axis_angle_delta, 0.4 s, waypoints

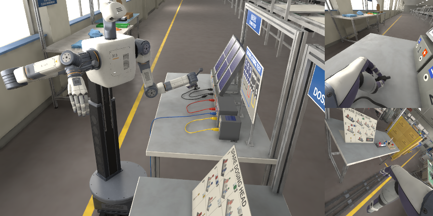R 364 -422 325, 0 0 -100, 91 -42 0, 96, tips 15 -12 123, 21 106 124, 4 106 125, -13 107 122, -28 104 102. L 206 702 30, 16 59 -79, 96 -26 0, 2, tips 15 -34 124, 17 -58 125, 6 -44 68, -10 -40 60, -21 -39 54. Base. Camera 1333 -987 863, -59 67 -45, 75 66 0

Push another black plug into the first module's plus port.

right position: 0.0 0.0 0.0
left position: -0.9 0.5 7.4; rotation: 0.22 0.44 -0.87 3.9; gripper: 0.0; thumb: 0.4 -3.0 -1.3; index: 0.5 2.8 -1.5; middle: 0.0 0.0 -0.5; ring: -0.1 -0.2 -0.4; little: 0.0 -0.1 -0.2
